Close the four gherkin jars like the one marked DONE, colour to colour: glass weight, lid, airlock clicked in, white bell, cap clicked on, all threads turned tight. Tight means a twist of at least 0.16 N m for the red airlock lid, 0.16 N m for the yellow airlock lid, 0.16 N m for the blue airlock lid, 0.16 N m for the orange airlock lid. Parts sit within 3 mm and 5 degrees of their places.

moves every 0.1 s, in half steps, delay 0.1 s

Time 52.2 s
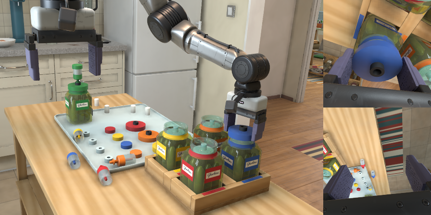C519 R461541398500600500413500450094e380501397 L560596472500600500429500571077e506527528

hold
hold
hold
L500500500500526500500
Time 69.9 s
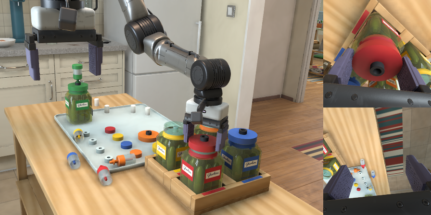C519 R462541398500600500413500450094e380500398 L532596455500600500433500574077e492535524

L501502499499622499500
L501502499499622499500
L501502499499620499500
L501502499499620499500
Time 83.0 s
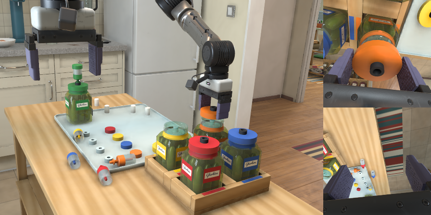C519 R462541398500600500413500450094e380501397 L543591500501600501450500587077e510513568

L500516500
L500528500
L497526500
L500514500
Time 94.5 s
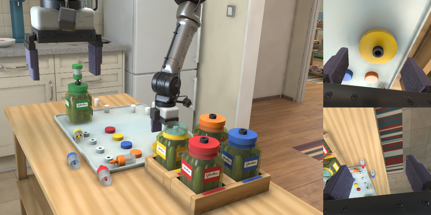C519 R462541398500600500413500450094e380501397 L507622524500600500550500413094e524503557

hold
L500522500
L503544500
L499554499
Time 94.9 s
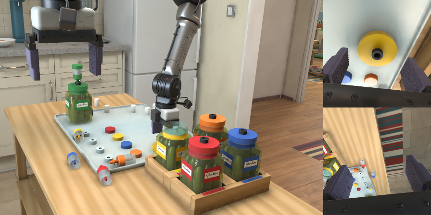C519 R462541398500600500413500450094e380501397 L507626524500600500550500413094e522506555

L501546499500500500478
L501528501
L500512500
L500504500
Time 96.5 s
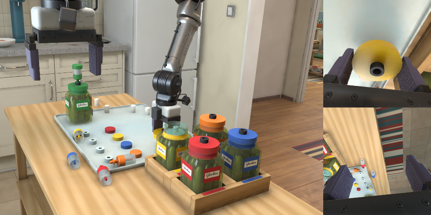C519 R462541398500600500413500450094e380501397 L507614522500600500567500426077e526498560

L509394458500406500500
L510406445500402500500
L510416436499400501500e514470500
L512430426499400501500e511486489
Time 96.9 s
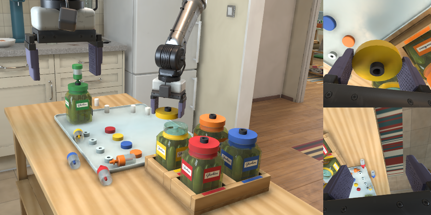C519 R461541398500600500413500450094e380501397 L509594511500600500599500486077e529489564

L516442419500400500500
L514458415500400500500
L516474417500402500500
L514494421499404501500
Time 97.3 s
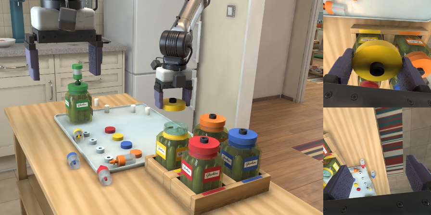C519 R462541398500600500413500450094e380501397 L513584492500600500579500562077e530492559

L513512428499414499500
L509530449499440499500
L504540473500468500500
L503530492
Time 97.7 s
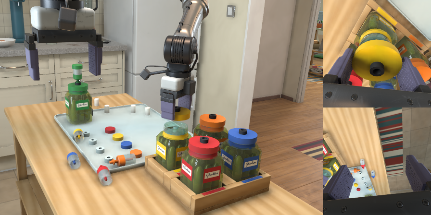C519 R462541398500600500413500450094e380501397 L515591483500600500550500587077e526502553

hold
hold
hold
L499516501
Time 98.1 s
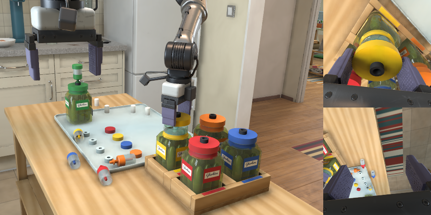C519 R462541398500600500413500450094e380501397 L515591483500600500550500586077e525503552

L500530500
L497528500
L500514500499500499500
hold
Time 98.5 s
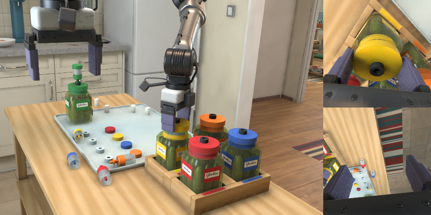C519 R461541398500600500413500450094e380501397 L515596483500600500550500586077e524506551

hold
hold
hold
L500500500500526500500
L500500500500558500500
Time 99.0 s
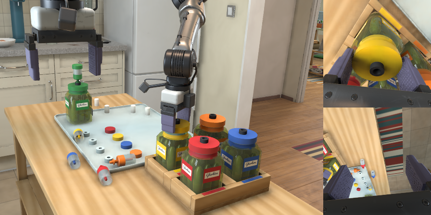C519 R461541398500600500413500450094e380501397 L515596483501600500552500586077e524506551

L500502500500588500500e518480484
L500502500500608500500
L500502500500618500500
L500502500500620500500
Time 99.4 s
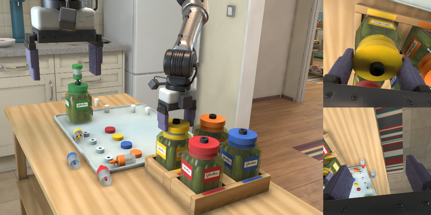C519 R462541398500600500413500450094e380501398 L515596483500600499597500525077e527502548

L500502500500622500500
L500502500500620500500
L500502500500620500500
L500502500500620500500
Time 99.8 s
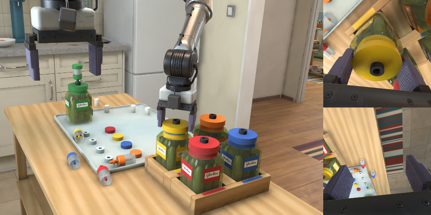C519 R462541398500600500413500450094e380501398 L515597483499600499587500451077e530499545

L500502500500620500500
L500502500500622500500e514482477
L500502500500622500500
L500502500500620500500
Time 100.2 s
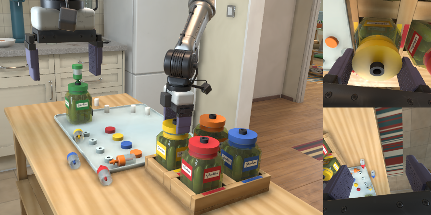C519 R462541398500600500413500450094e380501397 L515597483499600500518500402077e533495540

L500502500500620500500
L500502500499620499500
L500502500499620499500
L500502500500622500500
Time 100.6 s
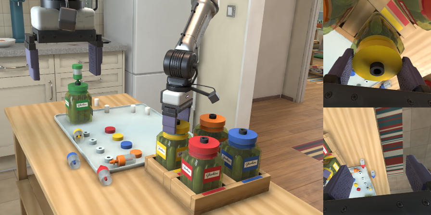C519 R462541398500600500413500450094e380501397 L515597483500600500437500422077e535492537

L500502500500622500500e510482473
L500502500500618500500
L500502500500608500500
L500502500500592500510
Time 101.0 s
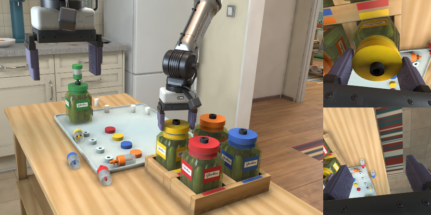C519 R462541398500600500413500450094e380501397 L515597483500600501400500498077e536489532

L500502500500556500509
hold
hold
L500500500500492500500
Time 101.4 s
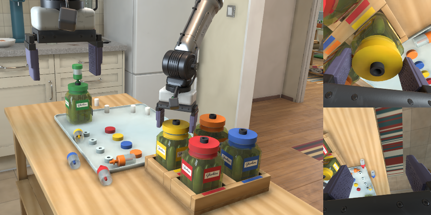C519 R462541398500600500413500450094e380501397 L515597483500600501405500531086e537488530

L500498500500452500500
L500498500500408500500
L500500500500386500500
L500502500500384500500
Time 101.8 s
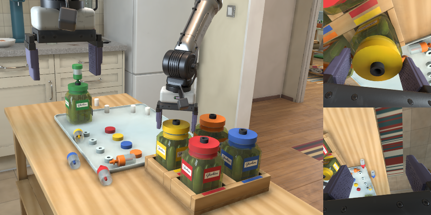C519 R462541398500600500413500450094e380501397 L515597483500600501401500488086e536490533

L500500500500382500500
L500500500500382500500
L500500500500382500500
L500500500500382500500
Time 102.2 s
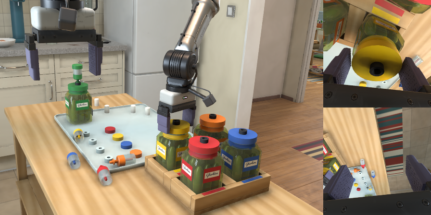C519 R462541398500600500413500450094e380501397 L515597483499600500453500412086e534494538

L500500500500382500500e493510516
L499500501500382500500
L500500500500382500500
L500500500500382500500
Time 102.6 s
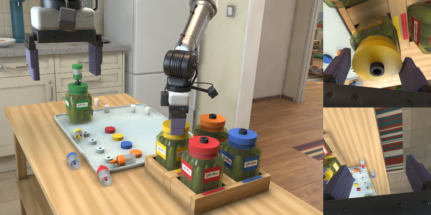C519 R462541398500600500413500450094e380501397 L515597483499600500526500403086e532497542

L500500500500384500500
L500500500500382500500
L500500500500382500500
L500500500500382500500
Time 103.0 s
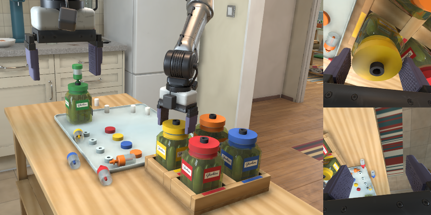C519 R462541398500600500413500450094e380501397 L515597483500600499594500465086e529500546

L500500500500382500500e487514513
L500502500500390500485
L500502500500430500500
L497500500500472500500
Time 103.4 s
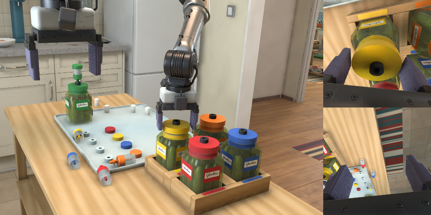C519 R462541398500600500413500450094e380500398 L515597483500600500594500533086e526503548

hold
hold
hold
L500500500500508500500
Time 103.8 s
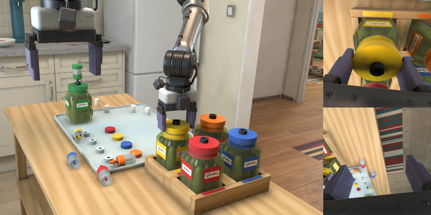C519 R462541398500600500413500450094e380500398 L515597483500600500592500538077e526503548

L500500500500550500500
L500502500500594500494
L500502500500616500500
L500502500500620500500
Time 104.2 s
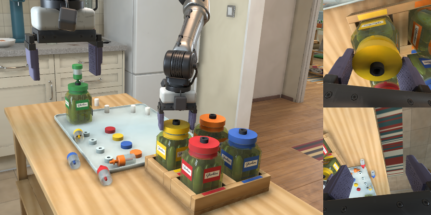C519 R462541398500600500413500450094e380500398 L515597483500600500600500495077e528501546

L500502500500620500500
L500502500500620500500
L500502500500620500500e516482479
L500502500500620500500
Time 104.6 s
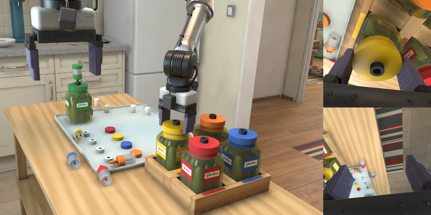C519 R462541398500600500413500450094e380501398 L515597483499600500560500420077e531498543

L500502500500620500500
L500502500500622500500
L500502500500622500500
L500502500500620500500
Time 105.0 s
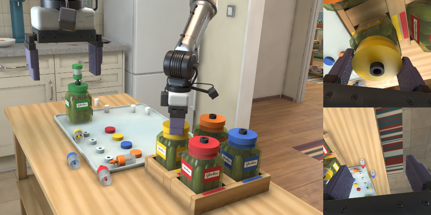C519 R462541398500600500413500450094e380501397 L515597483499600500467500406077e533494539

L500502500500620500500
L500502500500620500500e510482473
L500502500500616500500
L500502500500606500500
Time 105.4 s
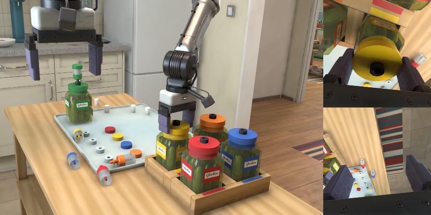C519 R462541398500600500413500450094e380500398 L515598483500600501411500454077e535491534

L500500500500586500500
L500500500500564500500
L500500500500538500500
L500500503500522500500
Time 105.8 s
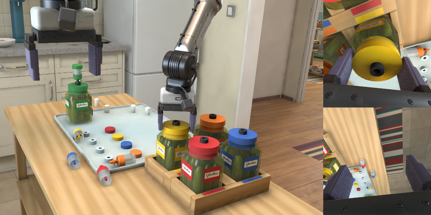C519 R461541398500600500413500450094e380500398 L515598483500600501400500506078e536489531

L500500500500510500504
L500500500500508500500
hold
hold
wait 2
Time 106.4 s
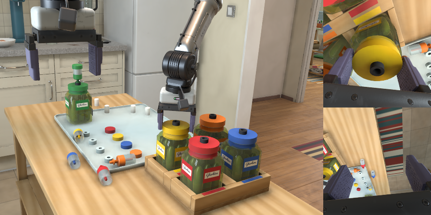C519 R462541398500600500413500450094e380500398 L515598483500600501400500507077e536489531

L500500500500506500511
hold
hold
hold
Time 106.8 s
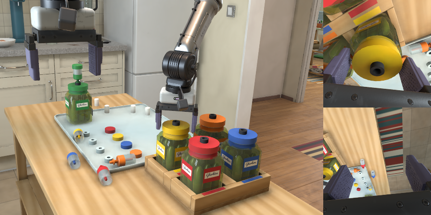C519 R462541398500600500413500450094e380500397 L515598483500600501400500510088e536489531

hold
hold
L500470500
L497440500500500500462
L484426499504496499500
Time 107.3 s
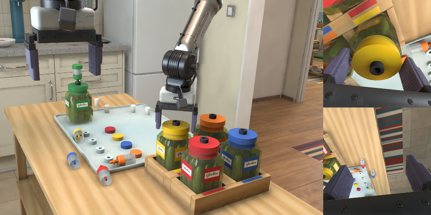C519 R461541398500600500413500450094e380500398 L514594483500600501401500510088e538486534

L460436500510492499500
L421466497517486500500
L391498498525478500500
L374528498530474501500
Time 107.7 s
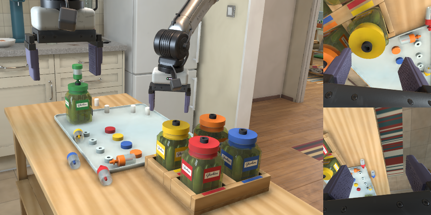C519 R462541398500600500413500450094e380500398 L500584483500599512400500500071e537487529

L374544498531474503500
L377556498528476503500e446580415
L378562497528478503500
L383566498528478506500
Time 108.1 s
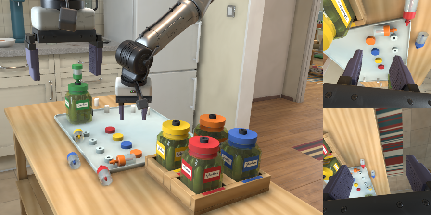C519 R462541398500600500413500450094e380501397 L477593482495595530401500484050e526504512

L385570498527476507500
L390574497525476509500
L393576497525476509500
L412574497521482507500
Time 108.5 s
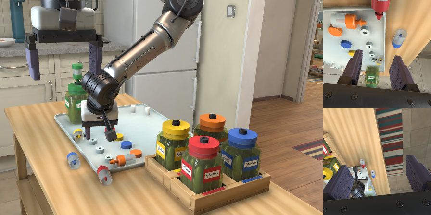C519 R462541398500600500413500450094e380501397 L451610482482585549406500465050e508520502

L436564498513488504500
L469538500506494503500
hold
hold
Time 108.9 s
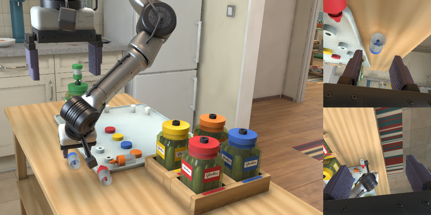C519 R461541398500600500413500450094e380501397 L442619482477581553408500460050e497527499

L501500499
hold
L499502501
L494514517
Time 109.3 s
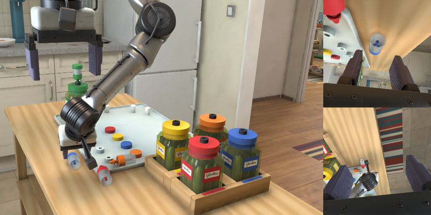C519 R461541398500600500413500450094e380501397 L442619481477582553408500460050e497527499

L487528532
L480536545
L480540545
L486542534
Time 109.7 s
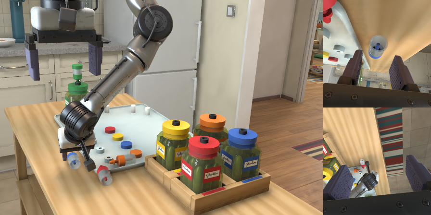C519 R461541398500600500413500450094e380501397 L439625488477582553408500460050e493531503

L491540520499500499460
L496526507497500500460
L499512501499500501460
hold
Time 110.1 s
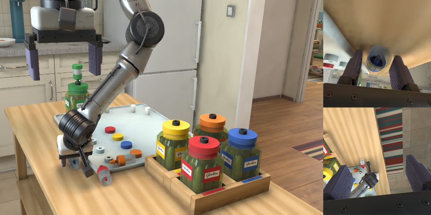C519 R461541398500600500413500450094e380501397 L437632492477582552408500460047e489533504

L503500500501500499460
L500500500501500499462
hold
hold
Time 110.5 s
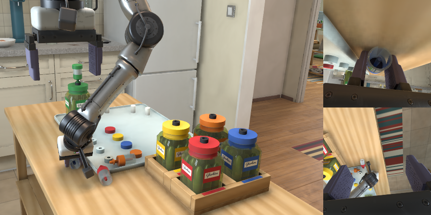C519 R462541398500600500413500450094e380501397 L438632492478582553408500460032e489533504

hold
hold
L503466500499500501500
L508428503497500500500e565466506
L531402509490498496500
